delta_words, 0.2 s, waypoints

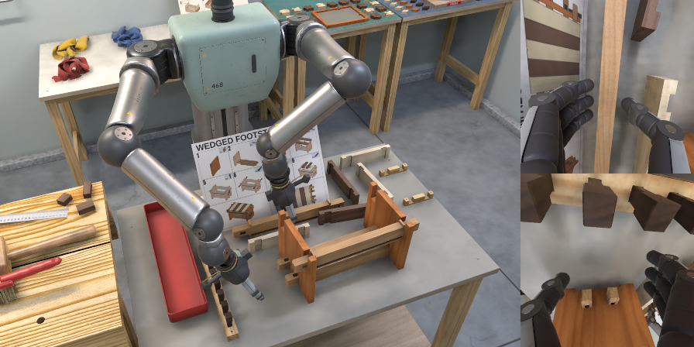R -67 1081 811, 30 90 30, -53 -10 84, 100, tips 0 -60 145, 23 58 147, 0 58 147, -23 58 147. L 59 1096 1080, 19 98 10, 33 4 -94, 36, tips 0 28 145, 23 -26 147, 0 -26 147, -23 -26 147. Base. Camera 1995, -2 65 76, 100 3 0

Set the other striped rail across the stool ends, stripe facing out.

R right 0 open 1t500500500i500500500m500500500r500499500 L right 1 down 8 away 1 tipaway 0 close 6t500497500i500503500m500504500r500503500 B500500500
